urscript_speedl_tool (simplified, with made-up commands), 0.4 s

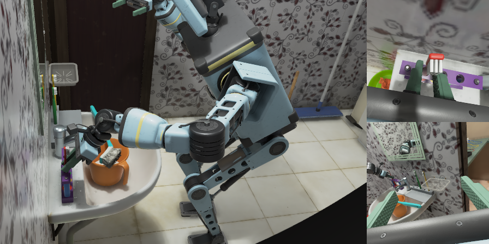R -170 699 1742, -59 7 -80, -80 2 60, 110. L -253 907 945, -62 77 -18, -25 3 97, 18. Base. Camera 1027, 7 59 80, 99 -12 0

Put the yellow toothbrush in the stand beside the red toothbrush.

right: speedl(in_tool([0.000, 0.000, 0.000, 0.00, 0.00, 0.00]), a=5)
right: rq_move(0)
left: speedl(in_tool([-0.015, 0.001, -0.025, 0.00, 0.00, 0.00]), a=5)
left: rq_move(213)
set_base([0.000, 0.000, 0.000])
